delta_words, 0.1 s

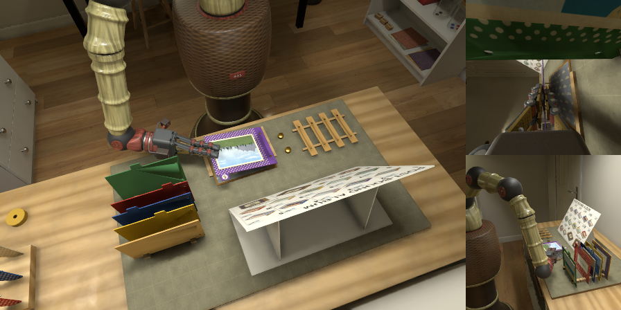R -89 757 471, 98 16 -12, -17 98 -6, 4. Base. Camera 831, -3 85 52, 100 4 0

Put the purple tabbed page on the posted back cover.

R down 6 away 1 close 4 B500500500
